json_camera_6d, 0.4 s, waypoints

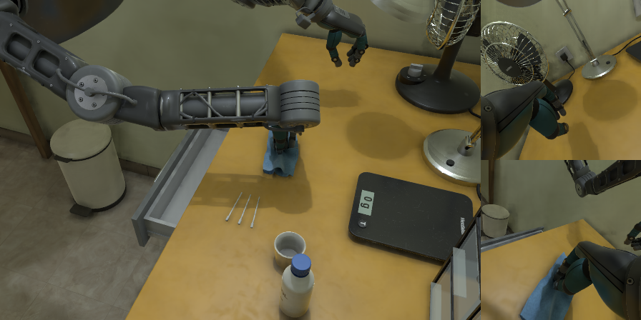R 87 -33 941, 0 70 71, 1 -71 70, 0, tips 15 36 125, 21 50 125, 4 49 126, -12 50 122. L 243 -229 979, 14 64 75, -99 12 8, 15, tips 15 -32 124, 21 -62 125, 4 -62 125, -12 -62 122. Base. Camera 1561, 0 -70 -71
{"right": {"position": [0.087, -0.033, 0.941], "rotation": [-1.000, -0.012, 0.009, 0.014, -0.713, 0.701], "gripper": 0.000, "thumb": [0.015, 0.036, 0.125], "index": [0.021, 0.050, 0.125], "middle": [0.004, 0.049, 0.126], "ring": [-0.012, 0.050, 0.122]}, "left": {"position": [0.243, -0.229, 0.979], "rotation": [0.038, 0.755, -0.655, -0.989, 0.120, 0.081], "gripper": 0.015, "thumb": [0.015, -0.032, 0.124], "index": [0.021, -0.062, 0.125], "middle": [0.004, -0.062, 0.125], "ring": [-0.012, -0.062, 0.122]}, "base": [0.000, 0.000, 0.000]}

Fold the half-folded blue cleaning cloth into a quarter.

{"right": {"position": [0.086, -0.030, 0.944], "rotation": [-1.000, -0.015, 0.007, 0.016, -0.714, 0.700], "gripper": 0.000, "thumb": [0.016, 0.052, 0.121], "index": [0.020, 0.045, 0.123], "middle": [0.004, 0.047, 0.124], "ring": [-0.012, 0.048, 0.122]}, "left": {"position": [0.243, -0.230, 0.979], "rotation": [0.038, 0.755, -0.654, -0.989, 0.120, 0.081], "gripper": 0.015, "thumb": [0.015, -0.032, 0.124], "index": [0.021, -0.062, 0.125], "middle": [0.004, -0.062, 0.126], "ring": [-0.012, -0.062, 0.122]}, "base": [0.000, 0.000, 0.000]}
